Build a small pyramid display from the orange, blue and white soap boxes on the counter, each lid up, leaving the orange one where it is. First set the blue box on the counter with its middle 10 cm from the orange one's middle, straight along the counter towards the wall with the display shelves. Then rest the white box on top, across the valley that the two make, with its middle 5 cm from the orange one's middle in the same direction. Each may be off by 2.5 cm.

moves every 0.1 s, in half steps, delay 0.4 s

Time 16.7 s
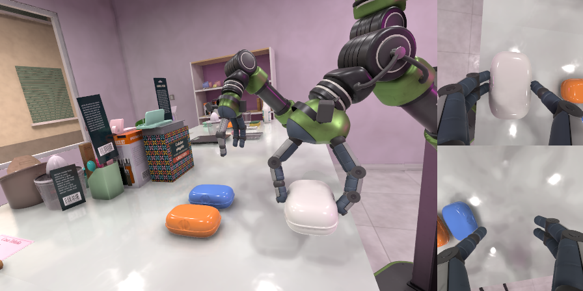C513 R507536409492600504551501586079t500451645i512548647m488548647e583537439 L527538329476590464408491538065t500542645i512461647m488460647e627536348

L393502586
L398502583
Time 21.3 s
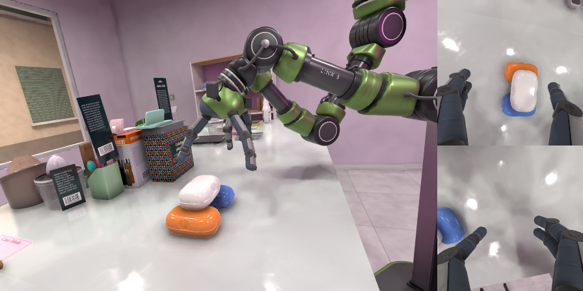C513 R510535416492600505553500585079t500451645i512548647m488548647e585539441 L498528348478590462406490532126t500575646i512426647m488426647e607514358

L540498463
hold
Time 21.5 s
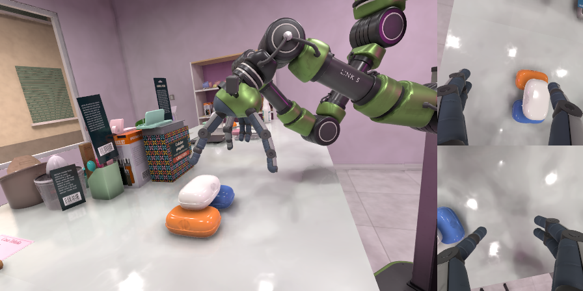C513 R510535416492600505553500585079t500451645i512548647m488548647e585539441 L504527343479590462405489528126t500575646i512426647m488426647e609517356

hold
hold
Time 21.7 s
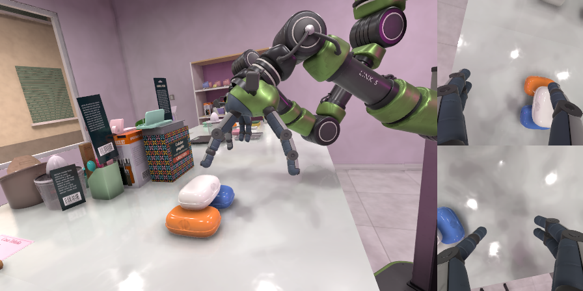C513 R510535416492600505553500585079t500451645i512548647m488548647e585539441 L512527336480590461404490525126t500575646i512426647m488426647e614524353

hold
hold
